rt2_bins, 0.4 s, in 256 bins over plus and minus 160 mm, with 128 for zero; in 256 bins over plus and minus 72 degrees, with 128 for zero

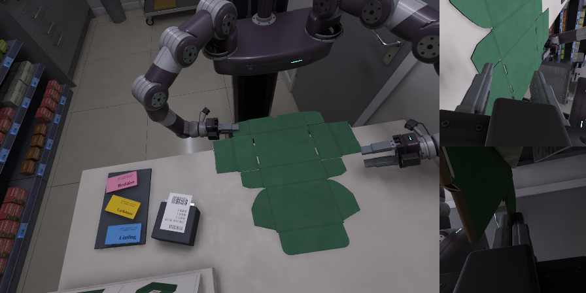R 248 -166 859, 17 99 0, 2 0 -100, 6. L 500 213 960, -19 -84 -50, -38 -41 83, 52. Base. Camera 752 -235 1605, -50 -1 -87, 13 99 -9

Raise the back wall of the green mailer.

0 131 128 109 128 97 128 254 128 128 128 128 128 128 113 128 128 128
